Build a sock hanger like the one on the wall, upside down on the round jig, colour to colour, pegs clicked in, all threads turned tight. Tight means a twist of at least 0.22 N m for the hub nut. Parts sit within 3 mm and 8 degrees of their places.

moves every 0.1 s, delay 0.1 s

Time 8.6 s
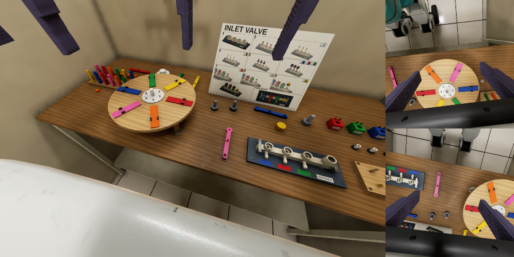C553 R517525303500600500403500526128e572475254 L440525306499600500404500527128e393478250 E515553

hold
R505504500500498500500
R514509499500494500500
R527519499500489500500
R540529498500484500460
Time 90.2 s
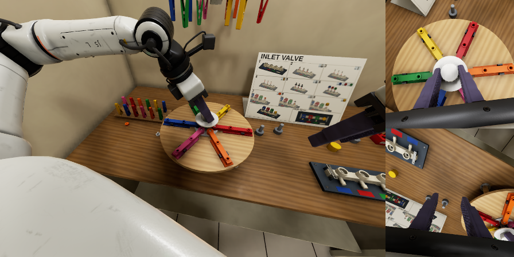C546 R576558292508593537401513490050e618498209 L515575332544588517537500407037e411522318 E528546

L500503500
L501507500
L501509500
L501509500
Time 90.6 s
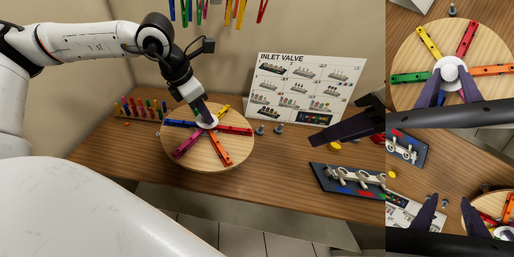C546 R576558292508593537401513490050e618498209 L516577332544588517537500407037e411522319 E528546

L501508500
L500507500
L500505500
L500503500
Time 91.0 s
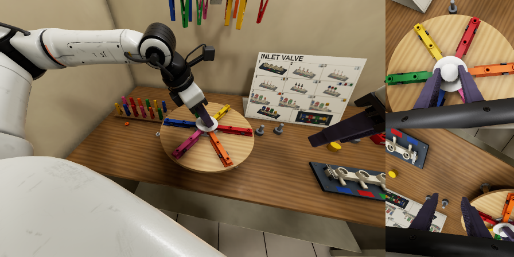C546 R576558292508593537401513490050e618498209 L516580332544588518537500407037e411524319 E528546

hold
hold
L500503500500500501513
hold
hold
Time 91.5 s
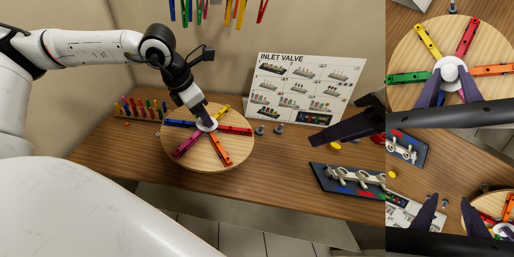C546 R576558293508593537401513490050e618498209 L516580332544588518537500407037e411524319 E528546

hold
L500500500
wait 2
L500499501495497511500e526484508
L499497501489490522500
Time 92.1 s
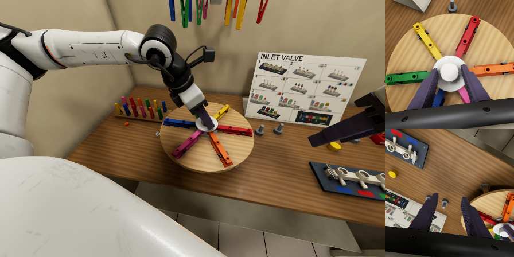C546 R576558292508593537401513490050e618498209 L516581332543588518537500407050e412524319 E528546

L500496500488476520500
L499498500490462514500
L498499500491455510500e533483501
L499500500491453507500
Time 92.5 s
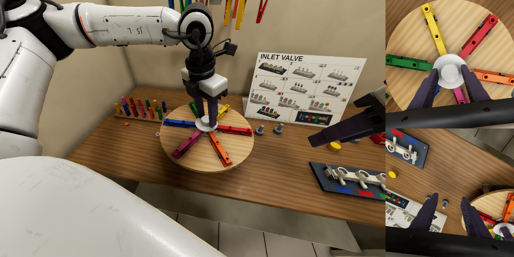C546 R576558292508593537401513490050e617498209 L515580332513599510567499426050e431514324 E528546

L500501499492453504500
L500501499493453502500
L500501500495453501500
L501502500498452500500
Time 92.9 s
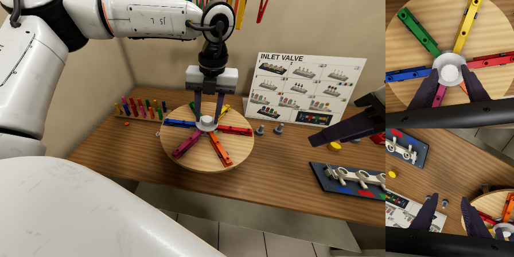C546 R576558292508593537401513490050e617498209 L515580332501600501599500489050e440510324 E528546

L501503499500452500500e501491496
L500502500500453500500
L500502500500459500500
L500502500500467500500
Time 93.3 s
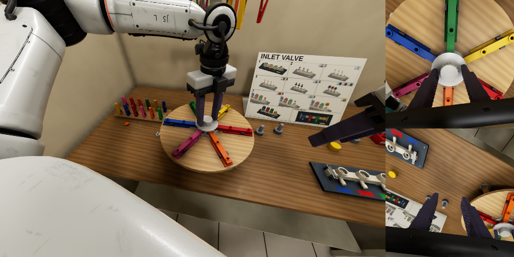C546 R576558293508593537401513490050e617498209 L515581331500600500582500558050e441507322 E528546

L500501500500481500500
L500500500500494500460
L500500500500499500460
L500500500500500500460
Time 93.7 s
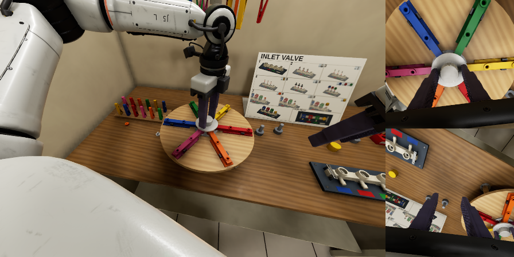C546 R576558293508593537401513490050e617498209 L515581332500600500559500580050e441506322 E528546

hold
L500500500500500500460
L500500501500500500490
L500500500500500500490
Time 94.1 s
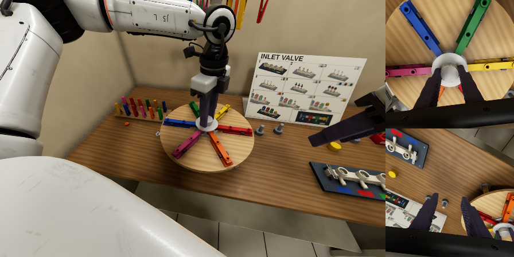C546 R576558292508593537401513490050e618498209 L515581331500600499559500581037e441506322 E528546

L500500500501500500490
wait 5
L500500501500511500500
L500501500500523500500
L500501500500531500500
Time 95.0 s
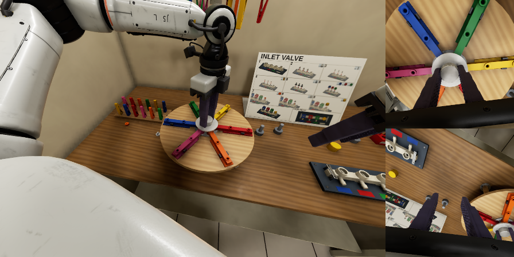C546 R576558292508593537401513490050e617498209 L515581331500600499565501576037e441506322 E528546

L500501500500536500500
L500501500500542500500e499505502
L501501500500548500500
L501501500500551500500
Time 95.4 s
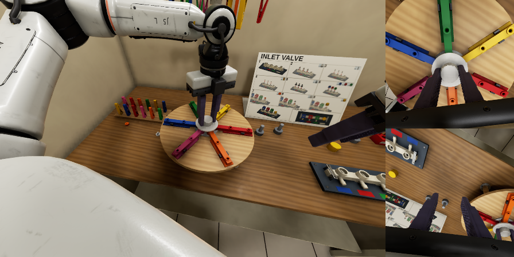C546 R576558292508593537401513490050e618498209 L515581331500600500595500532037e441509323 E528546

L501501500500551500500
L501501500500551500500e500507503
L501501500500552500500
L501501500500552500500
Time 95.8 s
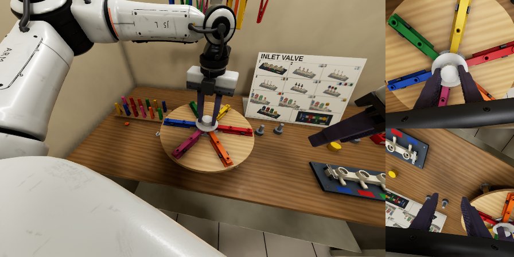C546 R576558293508593537401513490050e618498209 L515581331500600500590500456037e441513325 E528546

L501501500500551500500
L501501500500551500500e500506502
L501501500500551500500
L501501500500552500500
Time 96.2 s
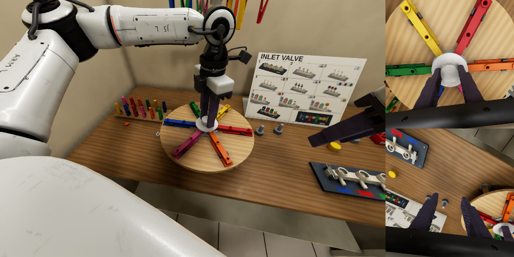C546 R576558292508593537401513490050e618498209 L515582331500600500532500405037e441516326 E528546

L501501500500552500500e500504501
L501501500500551500500
L501501500500551500500
L501501500500551500500
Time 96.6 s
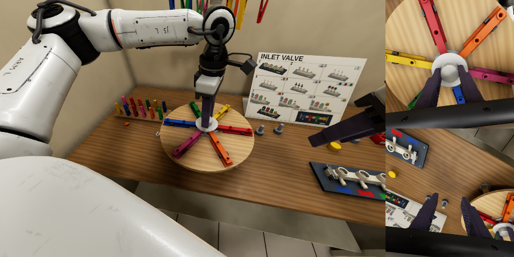C546 R576558292508593537401513490050e618498209 L515581332500600500456500410037e441518326 E528546

L501501500500552500500
L501501500500552500500e501504501
L501501500500551500500
L501501500500551500500
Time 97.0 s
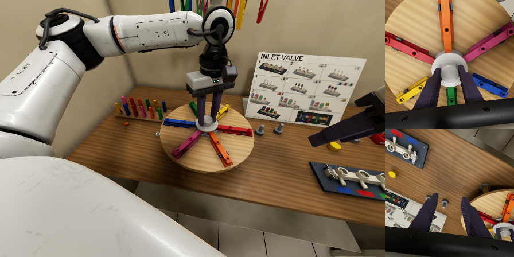C546 R576558292508593537401513490050e618498209 L515581332500600500405500468037e441521327 E528546

L501501500500550500500
L501501500500545500500
L501501500500539500500e499500500
L501501500501533500500
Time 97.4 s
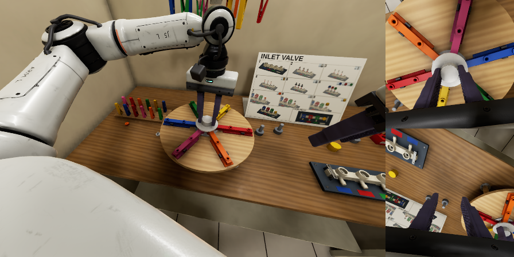C546 R576558293508593537401513490050e618498209 L515581332500600500409500541037e441524328 E528546

L501501500501527500510
L501501500500515500500
hold
hold
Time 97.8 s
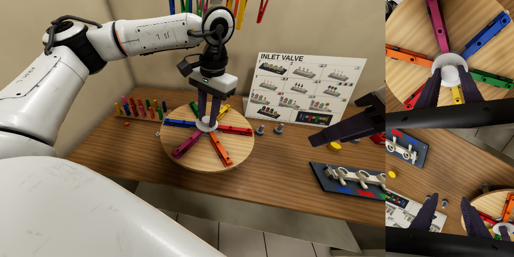C546 R576558293508593537401513490050e618498209 L515582332500600500431500572037e441524328 E528546

L500500500500500500500
hold
L500500500500498500500
L500500500500488500500
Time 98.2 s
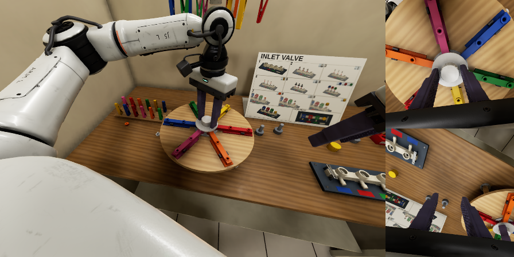C546 R576558292508593537401513490050e617498209 L515582331500600500431500573047e441524328 E528546

L500500500500477500500
L500500500500468500500
L500500500500461500500
L500500500500455500500
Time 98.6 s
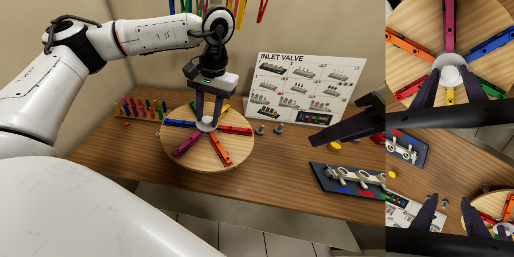C546 R576558292508593537401513490050e617498209 L515582331500600500412500548047e441523328 E528546

L500500500500450500500
L500500500500447500500e500492498
L500500500500446500500
L500499500500447500500
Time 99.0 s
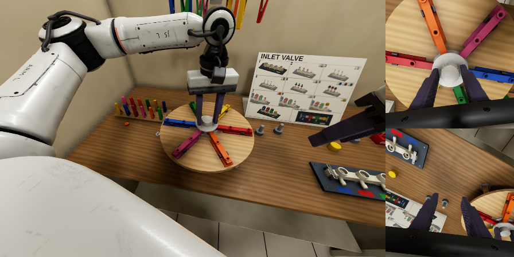C546 R576558292508593537401513490050e618498209 L515582331500600500403500476047e441521327 E528546

L500500500500447500500
L500500500500447499500
L500500500500447499500e498492498
L499500500500447500500
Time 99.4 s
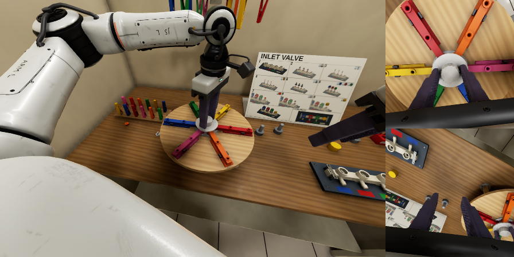C546 R576558292508593537401513490050e617498209 L515581331500600500451500413047e441519327 E528546

L500499500500447500500
L500500500500447500500
L500500500500447500500e500492497
L500500500500446500500
